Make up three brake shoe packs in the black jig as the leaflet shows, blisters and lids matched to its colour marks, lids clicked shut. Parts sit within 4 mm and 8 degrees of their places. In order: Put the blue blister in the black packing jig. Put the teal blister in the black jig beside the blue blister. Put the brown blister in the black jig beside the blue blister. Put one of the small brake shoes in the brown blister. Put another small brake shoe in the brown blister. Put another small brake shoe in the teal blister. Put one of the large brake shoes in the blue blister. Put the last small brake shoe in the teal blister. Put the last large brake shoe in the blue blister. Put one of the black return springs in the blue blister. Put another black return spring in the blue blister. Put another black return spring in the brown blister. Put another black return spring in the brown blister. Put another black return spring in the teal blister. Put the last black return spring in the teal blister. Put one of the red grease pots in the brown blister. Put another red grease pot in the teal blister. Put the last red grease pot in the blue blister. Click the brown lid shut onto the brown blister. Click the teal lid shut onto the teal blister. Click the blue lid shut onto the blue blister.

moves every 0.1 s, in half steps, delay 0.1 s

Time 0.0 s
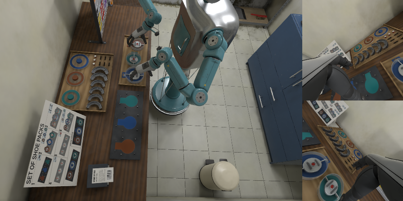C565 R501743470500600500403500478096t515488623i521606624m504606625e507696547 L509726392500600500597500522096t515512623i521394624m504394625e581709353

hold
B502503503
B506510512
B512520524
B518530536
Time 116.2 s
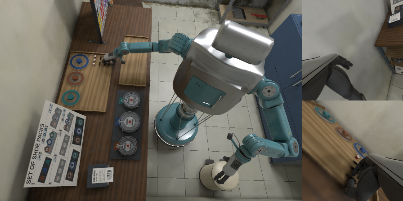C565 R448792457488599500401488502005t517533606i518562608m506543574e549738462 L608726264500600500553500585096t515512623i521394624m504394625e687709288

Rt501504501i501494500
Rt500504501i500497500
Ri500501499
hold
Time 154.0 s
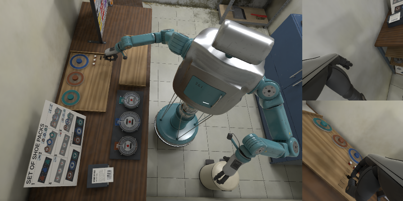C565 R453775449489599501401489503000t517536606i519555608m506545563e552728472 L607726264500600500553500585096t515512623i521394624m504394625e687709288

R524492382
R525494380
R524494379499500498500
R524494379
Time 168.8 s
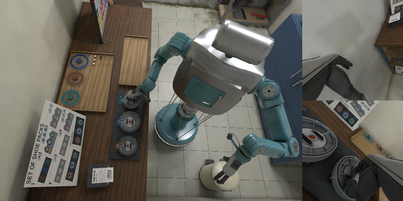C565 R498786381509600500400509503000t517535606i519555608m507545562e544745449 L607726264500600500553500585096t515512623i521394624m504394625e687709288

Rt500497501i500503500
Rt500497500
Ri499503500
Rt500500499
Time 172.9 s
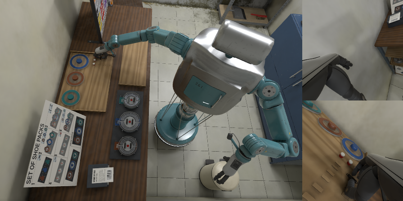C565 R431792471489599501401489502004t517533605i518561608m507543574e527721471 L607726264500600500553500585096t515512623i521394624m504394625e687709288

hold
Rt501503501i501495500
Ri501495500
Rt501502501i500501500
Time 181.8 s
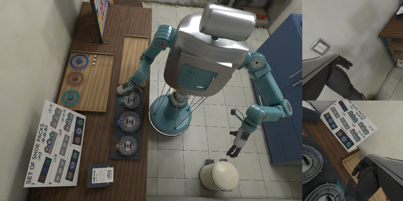C565 R481763377495600499403495477004t517533606i518562608m506543574e520750447 L626726295500600500529500596096t515512623i521394624m504394625e696709339

Rt500463517i502537514m498542548
Rt499465509i506532506m498554541
Rt498476500i504517499m501545518
Rt497489497i505507498m502525501
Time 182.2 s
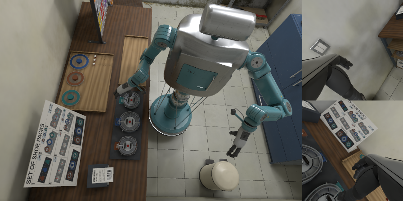C565 R481763377495600499403495476074t518499626i519599626m504577623e520750447 L626726295500600500529500596096t515512623i521394624m504394625e696709339

Ri503503499m502514499
hold
Rt500499500
hold
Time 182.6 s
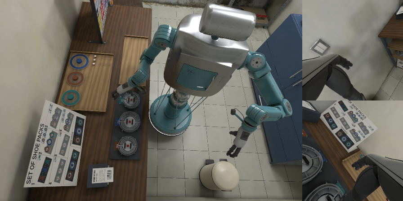C565 R481763377495600499403495476096t515488623i523603625m506605625e520750447 L626726295500600500529500596096t515512623i521394624m504394625e696709339

Rt500506502i500499500m500498500
R492502512500502500500t500514501i500494500m500492500
R480506526500504500500t500516501i500490500m500488500
R461510551500508500500t500512500m500488500
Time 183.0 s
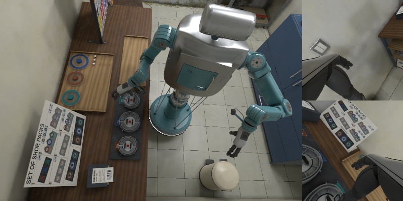C565 R480763378495600499403495477094t515493624i523600626m506603625e520749448 L626726295500600500529500596096t515512623i521394624m504394625e696709339

R444516575500514500500t500510500i500491499m500488500
R431518590500516500500t500512500i500489500m500488500
R428520596502516499500t500512500i500488500m500488500
R426520597502518499500t500511500i500488500m500488500e509472557
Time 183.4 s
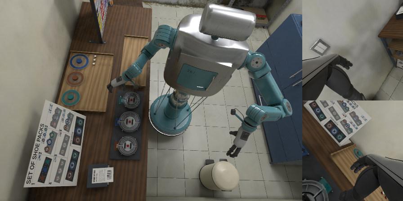C565 R469766392496600499401496486064t515509625i523588625m506588625e522746459 L626726295500600500529500596096t515512623i521394624m504394625e696709339

R425520598500518500500t500509500i500488500m500488500e506472549
R425516598500516500500t500509500i500488500m500488500e505474542
R426512600500516500500t500509500i500488500m500488500e500476533
R426510600500518500500t500508500i500495500m500495500e494478528
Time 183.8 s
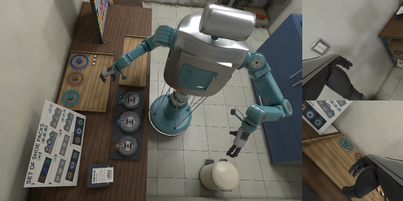C565 R450771416497600500400497499033t515522625i523571626m506571625e523738471 L626726295500600500529500596096t515512623i521394624m504394625e696709339

R426510597500518500500t500503500i500495500m500495500e487480523
R426514597500516500500t500500499i500499500m500499500
R426522597500516500500t500503499i500496499m500496499
R429526594501518502500t500501500i500499500m500499500
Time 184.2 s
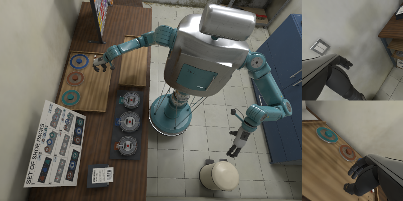C565 R434774437498600500401498512023t515527624i523565626m506565625e519734475 L626726295500600500529500596096t515512623i521394624m504394625e696709339

R434528588501516502500t500504499i500498499m500498499
R449524568500512500500t500507498i500497499m500497499
R466516544500508500500t500499500i500501500m501500500
R483508521t500501500i500499500m500499500
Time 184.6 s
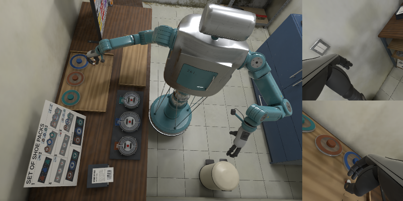C565 R422779452499600499402499522017t515531623i523563625m506563625e515733475 L626726295500600500529500596096t515512623i521394624m504394625e696709339

R495504507t500503500i500498500m500498500
Rt501507498i500496499m500497499
Rt500498501i500502501m500502501
hold
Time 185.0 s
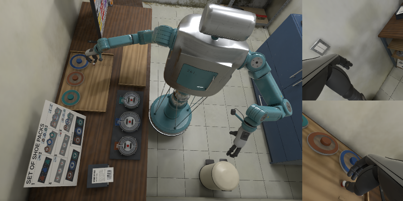C565 R420780455498600500403498523010t516535622i523560624m506561624e513732475 L626726295500600500529500596096t515512623i521394624m504394625e696709339

hold
hold
R502500499
Rt500499500
hold
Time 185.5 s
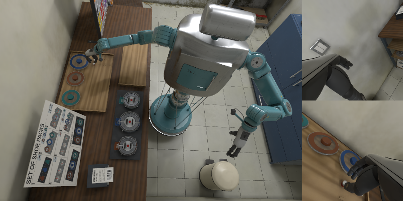C565 R420780455498600500403498523019t515530624i523564626m506564625e513732475 L626726295500600500529500596096t515512623i521394624m504394625e696709339

hold
R501514502
R502530503
R502536503
R501532502
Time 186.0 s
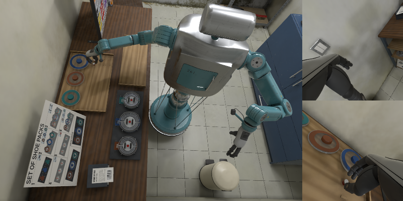C565 R420783455498600500403498523019t515530624i523564626m506564625e514733474 L626726295500600500529500596096t515512623i521394624m504394625e696709339

R500518500
R500506500
hold
Rt500502500i500497500m500497500
Rt500505500i500494500m500495500
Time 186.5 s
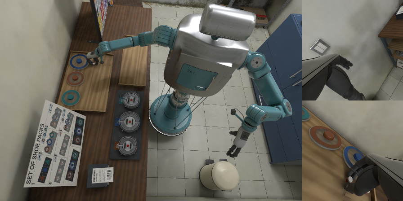C565 R421787455498600500403498523019t515530624i523564626m506564625e515735473 L626726295500600500529500596096t515512623i521394624m504394625e696709339

Rm500494500
Rt500504500i500494500m500494500
Rt500499500i500494500m500494500
Rt500502499i500498499m500499499
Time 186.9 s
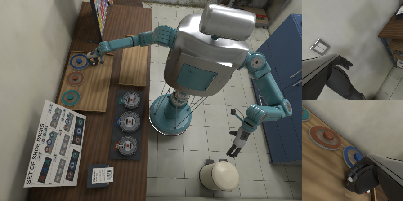C565 R420787455498600500403498523011t515533624i524558626m506559626e515735473 L626726295500600500529500596096t515512623i521394624m504394625e696709339

Rt501507498i500498498m500498498
Rt501513496i499498498m500498497
Ri499497499m500496498
Ri499496499
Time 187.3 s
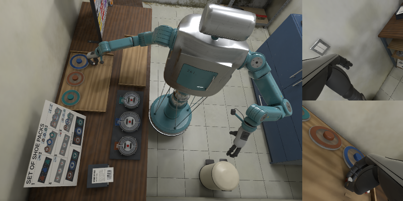C565 R420787455498600500403498523009t515534624i524557625m506558625e515735473 L626726295500600500529500596096t515512623i521394624m504394625e696709339

Rt501509498i499495498
Rm499494498
hold
R500498500
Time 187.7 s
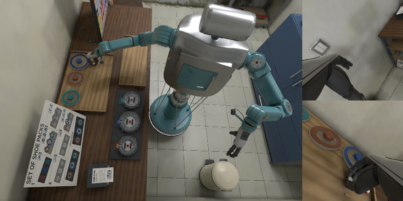C565 R420787455498600500403498523008t516534624i524557625m507558625e515735473 L626726295500600500529500596096t515512623i521394624m504394625e696709339

R500484500
R500464497
R510446477502492499500e498482520
R521436450500484500500e501482520
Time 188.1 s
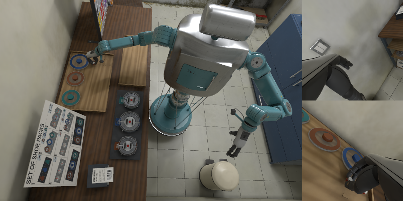C565 R421783455498600500403498523008t516534624i524557625m506557625e514734474 L626726295500600500529500596096t515512623i521394624m504394625e696709339

R536454420500474500500e506492511
R546478400500466500500e507500502
R550490389502464499500
R550492386499462498500
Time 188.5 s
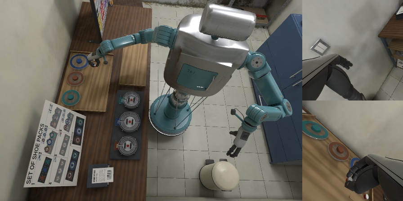C565 R429774437498600500400498502008t516534624i524557625m506557625e516732476 L626726295500600500529500596096t515512623i521394624m504394625e696709339

R549492387499460498500
R550494389499460498500
R550494386499462498500
R550494386499464498500
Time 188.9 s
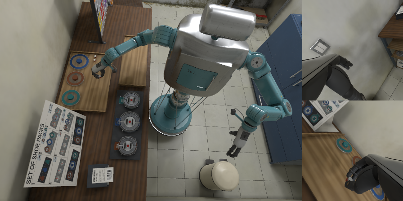C565 R440772412498600500404498473008t516534624i524557625m506557625e512734473 L626726295500600500529500596096t515512623i521394624m504394625e696709339

R550496389500464500500e464506470
R550498389500464500500e460506465
R550498389499464498500t500509497m500496498e458508457
R549498387499464498500e457510450
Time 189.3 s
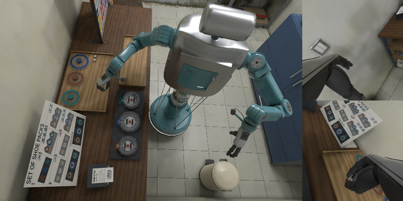C565 R450771391498600500413498451008t516534624i524557625m506557625e506735467 L626726295500600500529500596096t515512623i521394624m504394625e696709339

R549500387499462498500e457508442
R550502389499462498500e458508437
R551502388497464500500
R550502386497464500500
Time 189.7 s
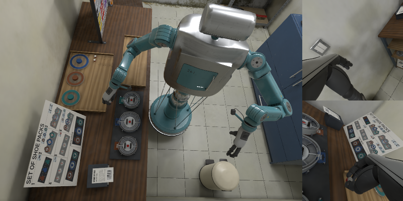C565 R463771364499600500432499427008t515534624i524557625m506557625e495737450 L626726295500600500529500596096t515512623i521394624m504394625e696709339

R549504387499464498500
R549508387499464498500
R549510387499462498500
R551512388499460498500
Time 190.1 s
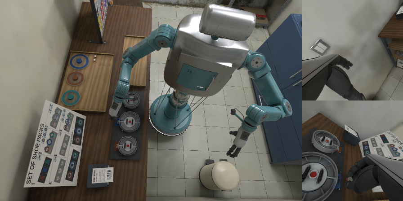C565 R472772343499600499451499413008t515534624i524557625m506557625e491739436 L626726295500600500529500596096t515512623i521394624m504394625e696709339

R551514388497462500500
R551516388497464500500
R550516392499464498500
R545514398499466498500
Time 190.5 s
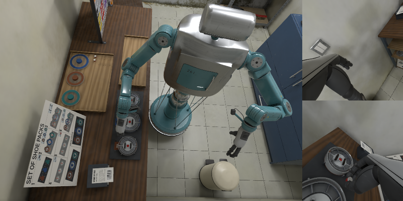C565 R483775319499600499477499403008t515534624i524557625m506557625e492739415 L626726295500600500529500596096t515512623i521394624m504394625e696709339

R534510424497474500500
R523506451497484500500
R513504477
R504500492499498498500
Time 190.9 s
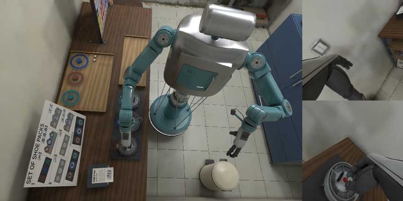C565 R491778302499600499497499400008t515534624i524557625m506557625e495736398 L626726295500600500529500596096t515512623i521394624m504394625e696709339

hold
hold
R498512501
R498520501
